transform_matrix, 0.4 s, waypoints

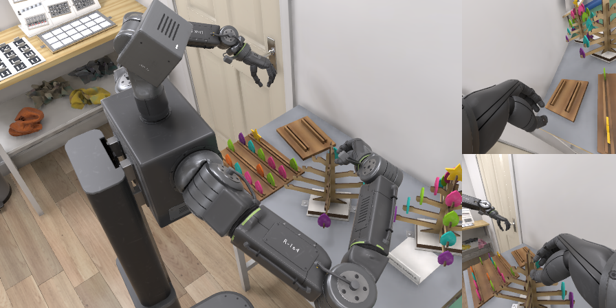R 449 -130 260, -27 66 -70, 84 52 17, 14, tips 11 27 104, 17 54 105, 3 55 105, -10 61 102, -23 63 92. L 517 357 182, -2 -21 -98, -82 57 -10, 14, tips 10 -28 104, 18 -55 105, 3 -54 105, -10 -61 102, -23 -63 92. Base. Camera -123 -820 1139, 27 68 -69, 87 -48 -13
right matrix: -0.475 0.838 -0.269 0.449 0.538 0.519 0.665 -0.130 0.696 0.171 -0.697 0.260; gripper: 0.014; thumb: 0.011 0.027 0.104; index: 0.017 0.054 0.105; middle: 0.003 0.055 0.105; ring: -0.010 0.061 0.102; little: -0.023 0.063 0.092
left matrix: -0.579 -0.815 -0.018 0.517 -0.796 0.570 -0.205 0.357 0.177 -0.105 -0.979 0.182; gripper: 0.014; thumb: 0.010 -0.028 0.104; index: 0.018 -0.055 0.105; middle: 0.003 -0.054 0.105; ring: -0.010 -0.061 0.102; little: -0.023 -0.063 0.092
base: 0.000 0.000 0.000

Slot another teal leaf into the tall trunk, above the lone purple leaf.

right matrix: -0.351 0.922 -0.163 0.452 0.617 0.359 0.700 -0.031 0.704 0.146 -0.695 0.315; gripper: 0.015; thumb: 0.011 0.028 0.104
left matrix: -0.579 -0.815 -0.017 0.517 -0.795 0.570 -0.207 0.357 0.178 -0.106 -0.978 0.182; ring: -0.010 -0.062 0.102; little: -0.023 -0.064 0.092
